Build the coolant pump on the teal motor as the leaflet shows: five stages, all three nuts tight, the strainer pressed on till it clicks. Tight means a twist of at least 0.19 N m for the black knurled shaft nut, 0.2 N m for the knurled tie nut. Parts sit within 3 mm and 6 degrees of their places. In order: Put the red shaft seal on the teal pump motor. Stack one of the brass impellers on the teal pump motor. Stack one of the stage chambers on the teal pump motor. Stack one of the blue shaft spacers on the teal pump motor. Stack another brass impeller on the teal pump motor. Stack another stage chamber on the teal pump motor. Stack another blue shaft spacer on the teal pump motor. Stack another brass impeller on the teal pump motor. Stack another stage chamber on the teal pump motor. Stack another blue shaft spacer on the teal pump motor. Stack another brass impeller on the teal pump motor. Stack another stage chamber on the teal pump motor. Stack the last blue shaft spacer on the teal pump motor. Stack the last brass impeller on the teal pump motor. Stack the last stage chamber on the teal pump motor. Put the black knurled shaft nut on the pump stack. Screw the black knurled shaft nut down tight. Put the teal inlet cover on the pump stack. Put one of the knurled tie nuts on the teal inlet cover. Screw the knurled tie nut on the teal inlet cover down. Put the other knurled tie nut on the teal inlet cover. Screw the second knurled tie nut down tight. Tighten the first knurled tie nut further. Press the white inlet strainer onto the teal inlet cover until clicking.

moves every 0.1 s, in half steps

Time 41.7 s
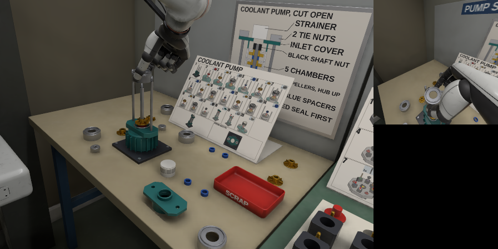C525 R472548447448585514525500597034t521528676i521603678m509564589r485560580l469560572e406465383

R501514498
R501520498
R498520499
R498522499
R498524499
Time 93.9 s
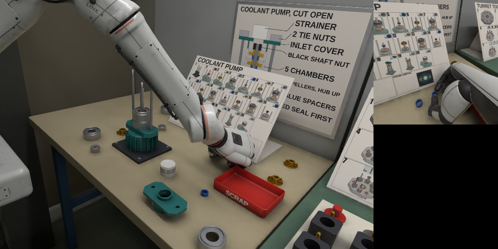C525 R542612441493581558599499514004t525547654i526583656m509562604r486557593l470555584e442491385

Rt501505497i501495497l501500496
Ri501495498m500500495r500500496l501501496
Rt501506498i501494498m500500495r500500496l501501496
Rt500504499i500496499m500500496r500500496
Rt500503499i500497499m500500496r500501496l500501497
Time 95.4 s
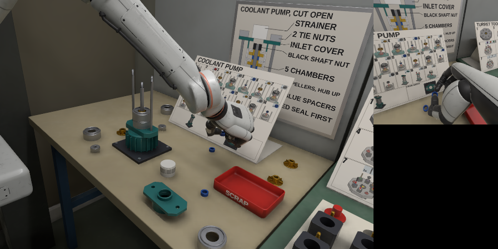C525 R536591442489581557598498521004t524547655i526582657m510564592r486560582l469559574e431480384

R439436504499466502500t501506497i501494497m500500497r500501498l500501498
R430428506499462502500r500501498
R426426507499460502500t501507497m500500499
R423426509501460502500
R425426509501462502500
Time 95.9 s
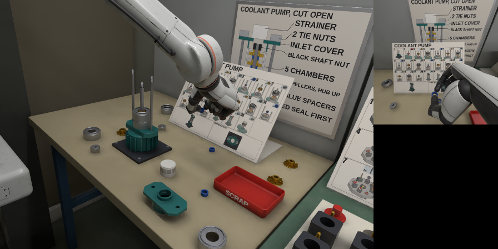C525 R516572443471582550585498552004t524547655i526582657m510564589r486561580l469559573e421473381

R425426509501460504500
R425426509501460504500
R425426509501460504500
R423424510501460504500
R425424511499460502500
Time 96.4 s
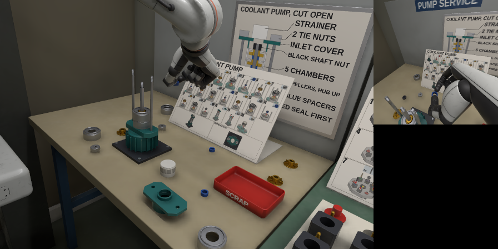C525 R495553445456582536562499578004t524547655i526582657m510564589r486561580l469559573e411467381

R425426511499460502500
R429432510501460504500
R444446510501464504500
R450468508501470504500
R448494507501474504500
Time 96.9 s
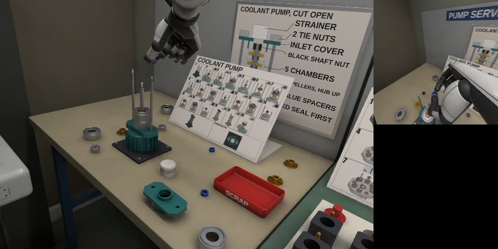C525 R478539447447582521536499593004t524547655i526582657m510564589r486561580l469559573e406465382

R450526508501478504500
R461558506499482504500
R474568503499488502500
R489552501i501494498m500500499
R496530499i501494497
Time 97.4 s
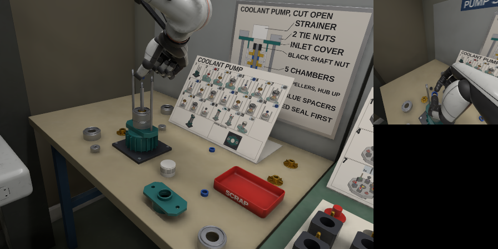C525 R471553448444582514525500597004t524548655i526582657m510564589r486561580l469559573e408466384

R499512498
Rt501506498
Rt501504498i501496498m500500501
Ri500497499m500500503r500500502l501499502
R500502500m500499504r500499503
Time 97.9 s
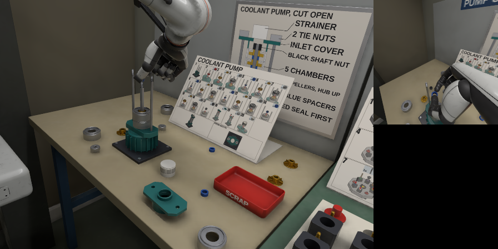C525 R471554447444582515526500597004t525548655i525582657m510564591r486560581l469559574e409467384

R502510501t500504499m500499504l501499503
R502518499r500499502l501499502
R501524498
R501526498
R500528500
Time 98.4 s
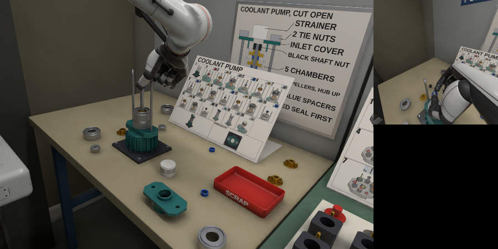C525 R472560447444582515525500597004t524548655i525583657m510563594r486559584l470558576e411468384

R498542499
R498564499
R498568499
R498558499t501504498i501496498
R498540499t501505498r499501499l500500499
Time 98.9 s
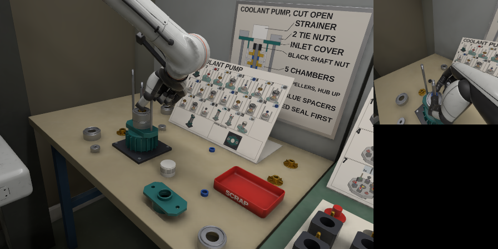C525 R472576448444581515525500597004t524548655i526582657m510563594r486559584l470558576e418471386

R498524499i501495497m500501498r499501498l500501498
R498512499t501506497m500501497r500501497
R498504499m500501497r500501497l500501498
Rt500504498i500497499m500500499r500501499
Rm500499502r500500501l501500501
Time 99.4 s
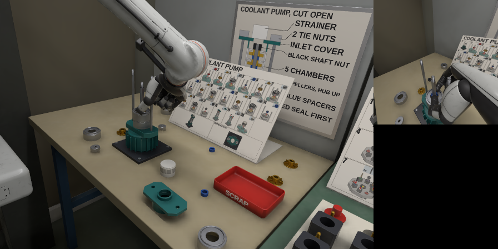C525 R472578448444582515526500597004t524548655i525582657m510564591r486561581l469559573e419472386

Rr500499502l501499502
Rt500502499i500498499m500500501r500500501l500500501
Rt501500500i500500499m500501498r500501498l499501499
Rt500499500i500501500
Rt500498500i500502500r500500499l500500499
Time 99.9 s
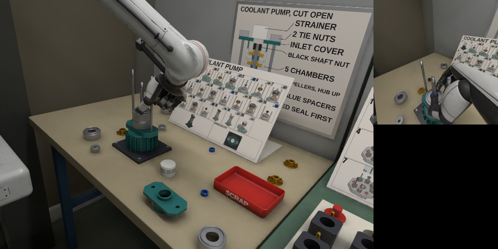C525 R472578448444582515526500597005t525547655i525583657m510564591r486561581l468559573e419472386

Rt500497500i500503500
Rt500496500i499503500
Rt500493500i499507500m500499506r500499502l501498503
Rt500493500m499499508r500500505l501499503
Rm499500509r500498505l502496505
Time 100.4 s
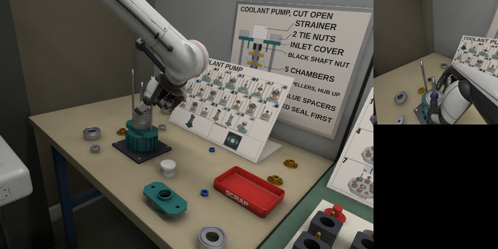C525 R472578448444582515526500597017t524539655i524591657m509563597r486560584l469557576e419472386

Rt500500499m500499508r500495506l502497505
Rr500497506l501498504
Rt500502500m500500503r500498504
R498490499m500500502r500500503l500500502
R498476499t500501500r500501502l501500502
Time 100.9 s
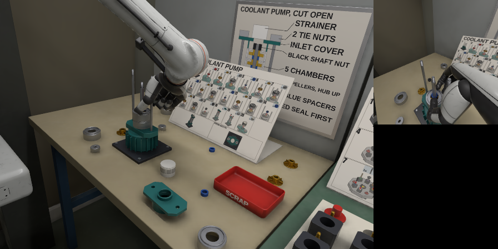C525 R472577448444582515526500597016t524540655i524592657m509562605r486556592l470554582e419472386

R498450499t500501500l501500502
R498420499r500501502l500501502
R498402499t500501500
R501396498t500501500
R510396494498504501500t500501500
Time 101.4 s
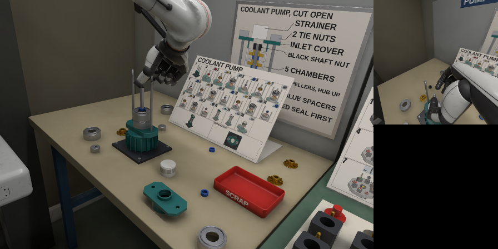C525 R472554447445582515526500596014t524541655i524592657m509562605r486557594l470555584e410467384

R528398487496514501500
R544418481494520498500
R558442476494522498500
R556474478492522498500
R546498481490526497500
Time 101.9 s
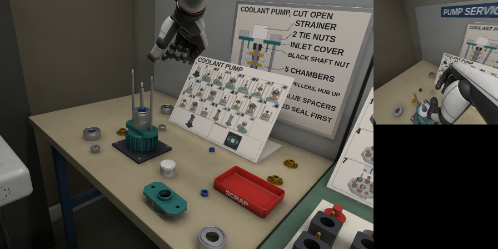C525 R485538442450584520545505589014t524541655i524592657m509562605r486557594l470555584e407466381

R540520482491530495500
R549536478491532494500
R561544475489534493500
R565546474487536493500
R565548472487536493500
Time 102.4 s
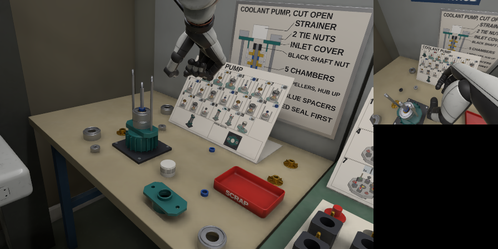C525 R502549437460588526570511570014t525541655i524592657m509562605r486557594l470555584e407466380

R563548471487536493500
R563548473488536491500
R565548474488536491500
R565548474488536491500
R567548474488536491500
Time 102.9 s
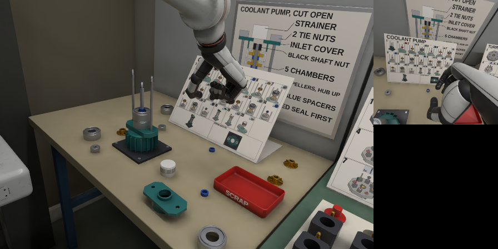C525 R520562429473592528590514542014t525541655i524592657m509562605r486557594l470555584e412468381

R564546476487534493500
R564548476487536493500
R566548476486536490500
R566548476486536490500
R564548476488536491500
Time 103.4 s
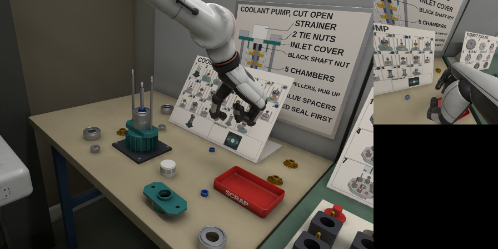C525 R540575422485596525599513509014t524541655i524592657m509562605r486557594l470555584e420472383

R564550476487536493500
R566548478486534492500
R566548478486534492500
R566548478486536490500
R566548478486536490500
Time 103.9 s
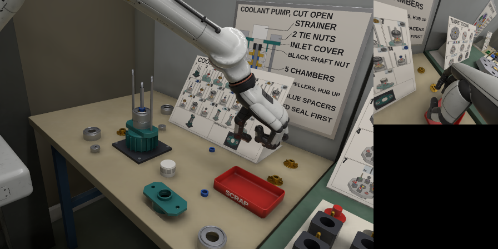C525 R559588415497598517597507475014t524541655i524592657m509562605r486557594l470555584e433482388

R561544479487532493500
R557542480487530493500
R545536485487526493500
R534534490491522495500
R520532495493514496500
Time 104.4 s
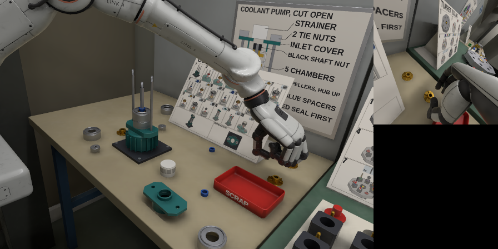C525 R572599410503600509588502452014t524541655i524592657m509562605r486557594l470555584e444495393

R511534497
R504526499
hold
R496502499
hold
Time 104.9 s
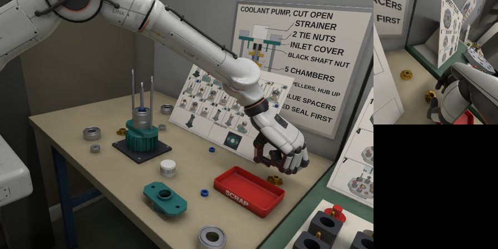C525 R573604410504600508587500451014t524541655i524592657m509562605r486557594l470555584e446499394

R498498501
hold
hold
R498496501
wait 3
R501506496
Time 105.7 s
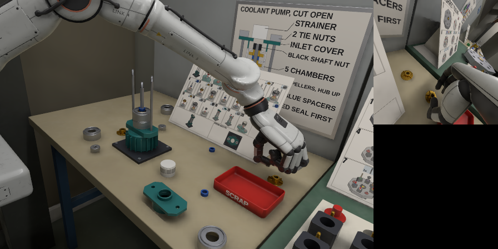C525 R573603410505600508587500451014t524541655i524592657m509562605r486557594l470555584e446499394

R504514493
R505522491
R502524492
R499524496501500498500
R498518499
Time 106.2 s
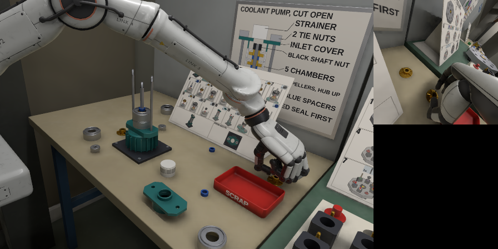C525 R575610409505600508587500451014t524541655i524592657m509562605r486557594l470555584e449502394

hold
R498500501
hold
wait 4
R499498498
hold
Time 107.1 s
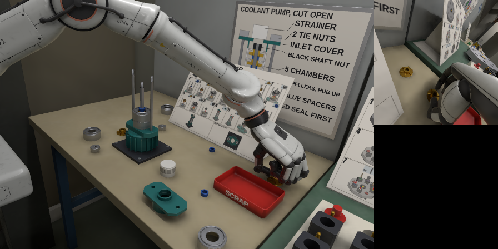C525 R575611409505600508587499451014t524541655i524592657m509562605r486557594l470555584e449503394

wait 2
Rt500505500i501494500
hold
Ri501494500
Rt500502500i500494500
Rt500502500i500494500
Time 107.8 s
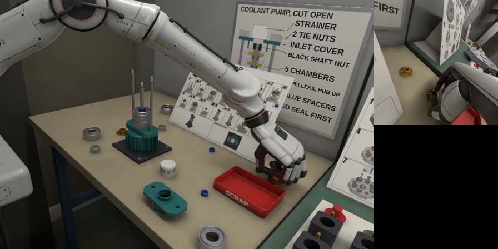C525 R575611409505600508587499451005t525546655i526584657m509562605r486557594l470555584e449503394

Rt500499500i501494500
Rt500501499i501497498r500500499
Rt500504498i500497497m500500498r500501497l501501498
Rt500507498i500496498m500500496r500500496l501501497
Rr499501496l500501497
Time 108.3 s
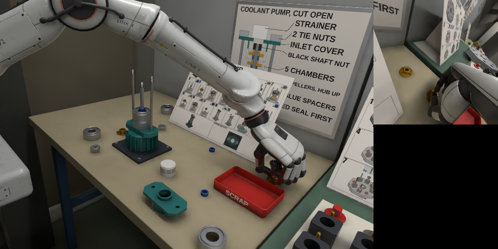C525 R575611409505600508587499451005t524546655i526581656m509562603r486557591l470556582e449503394

Rt501507497i501495498m500500496r499501497l500500497
Rt501508497i501494498m500500496r500501497
Ri501494497r500501497l500500498
R496490501t501509496i501493497m500500498l500501498
R496476501t501510496m500501498r500501498
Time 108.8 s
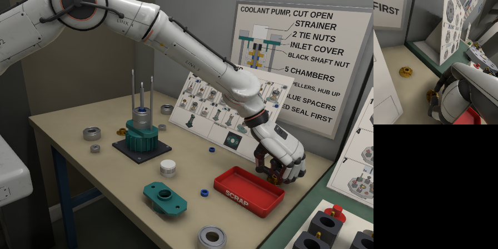C525 R574610409505600508587499451004t524546655i526581657m510562598r486559587l469557578e449502394

R493458504i501492496m500501497r500500498l501501498
R485448509t501510495i502491495m500501496r500501497l501501497
R480448513500494500500t501511495i502490495m500500496r500501496l500501497
R477458515500482500500m500501496l500501497
R468458520500472500500t502512495i502489494r499501497
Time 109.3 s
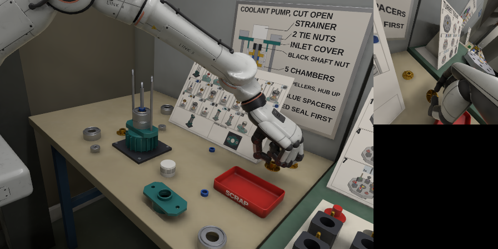C525 R571599411505600508590499457005t524547655i526582658m510563592r486560582l469559574e443494393

R453448529499466502500i502488494
R445436535501464502500t502513494i502488493
R440434538502462501500t502514494i503487493
R440434538502462501500
R440432538501462502500t502515493i503486492
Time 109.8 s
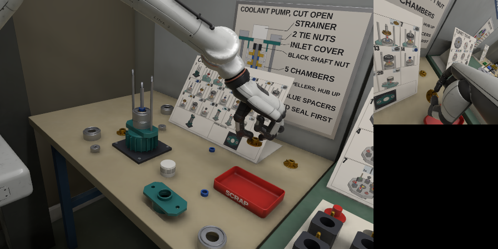C525 R556584421503600508599498489005t525547655i526582658m510564591r485560581l469559573e429480390

R442432538501464502500
R442434538501462502500
R440434540501462502500m500500499r500501499l500500499
R440434540501462502500
R442434540503462503500
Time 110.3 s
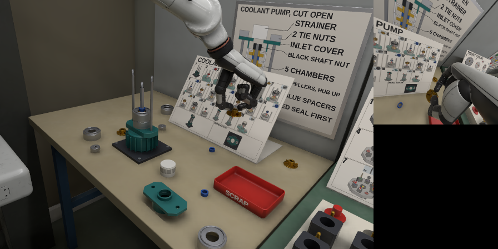C525 R541566432500600508597498524005t525547655i526582658m510564590r486561580l468559573e415470387

R442432538503462503500
R442432538501462502500
R442434540501462502500
R442434540501462504500
R440432538501462504500
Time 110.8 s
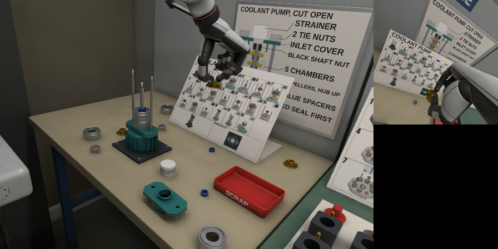C525 R525549443497600507582499557005t525547655i526582658m510564590r486561580l468559572e406466386

R442434538503462503500
R443438536503462503500
R446448531501464502500
R452460525501464504500
R452470518501464504500
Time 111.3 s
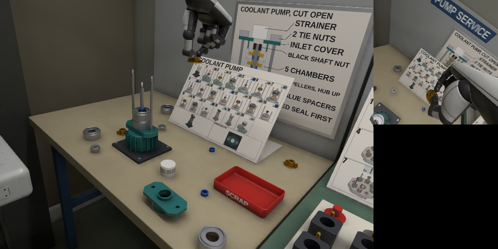C525 R510535451495600505558499581005t525547655i526582658m510564590r486561580l468559572e401464385

R447478513501468504500
R434488507501470502500
R419502499501466502500
R411518491501462502500
R413532485499462504500
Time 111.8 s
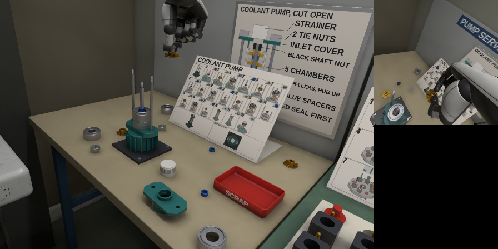C525 R492534453494600503530498596005t525547655i526582658m510564590r486561580l468559572e394462383

R418538480499462504500
R425540480499464504500
R439540482499470504500
R454544486499478504500
R472544490499488504500
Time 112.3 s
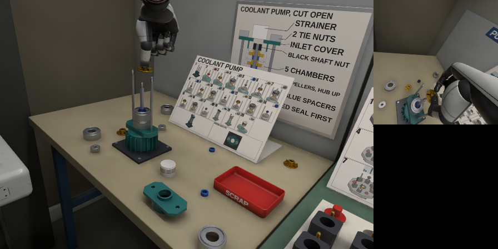C525 R474545448494600501501499600005t525547655i526582658m510564590r486561580l468559572e388461381

R487540494
R494528498
R498514499
hold
hold
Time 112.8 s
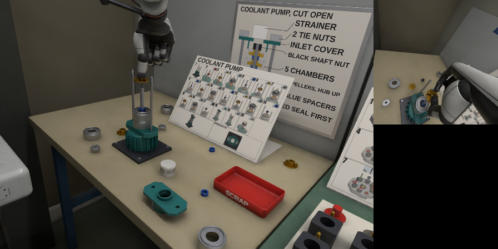C525 R472552448492600500499500600005t525547655i526582658m510564590r486561580l468559572e389461381

hold
hold
hold
R501498498
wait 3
R500506500500502500500
R501514502500504500500
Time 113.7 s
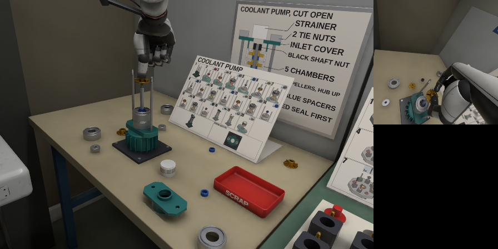C525 R472553448492600500500500600005t525547655i526582658m510564590r486561580l468559572e389461381

R499522502
R500524500
R500524500
R501528498
R499546498
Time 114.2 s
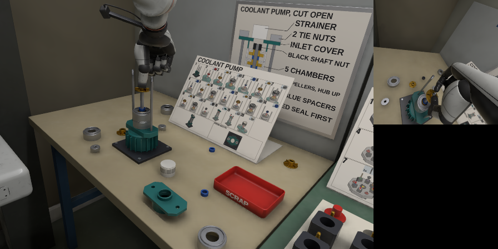C525 R473561448492600500501500600005t525547655i526581658m510564590r486561580l468559572e391461382

R498560499
R498558499
R498546499
R500528500
R500518500
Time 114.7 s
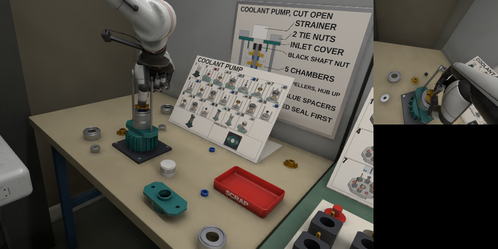C525 R473573448492600500501500600005t525547655i526581658m510564590r486561580l468559572e396463384

hold
hold
hold
Rt502512495i501490495
Rt501504498i501496498
Rt500499500i500501500
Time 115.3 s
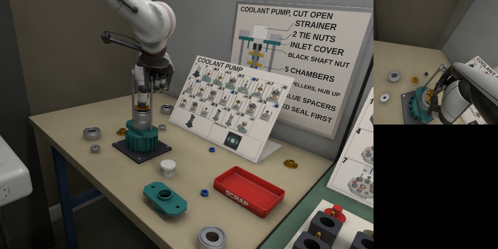C525 R473574448492600500501500600005t525546656i526581657m510564590r486561580l468559572e397463384

Ri500502500
R498500499t500498500i500503500
Rt500497500i500503500
Rt500494500i499508500m500499505r500498503l500499502
Ri498508500m499499508r500499505l500499505
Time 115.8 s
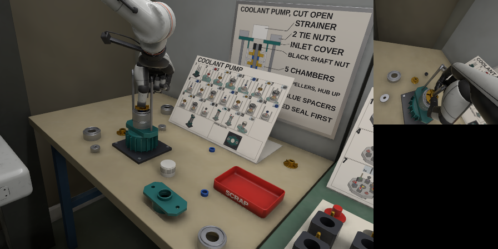C525 R473574448492600500501500600011t525542655i526586657m510563591r486560580l468559573e397463384

Rt500499499m499500508r501496507l502496506
Rt499501499m500500508r500498508l502498507
Ri500500499m500499507r500499507l501500504
Rm500500503l500501504
Rm500500503r500500503
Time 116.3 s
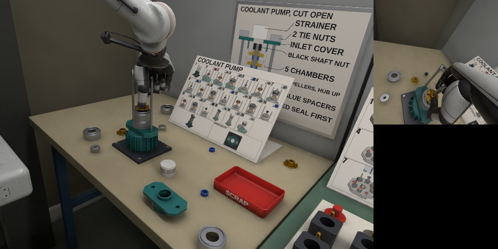C525 R473574448492600500501500600014t524541654i524592656m509562603r486557592l469556582e397463384

R500488500m500500502
R500474500l501499501
R499452498r500500501l501499501
R499438498
R498428499
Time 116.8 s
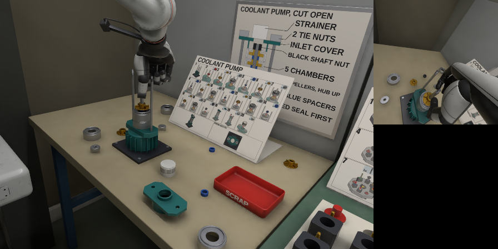C525 R473565448492600501501500600014t524541654i524592656m509562605r486557594l470555584e393462383

R498430499
R499446498
R501468498
R500486500
hold
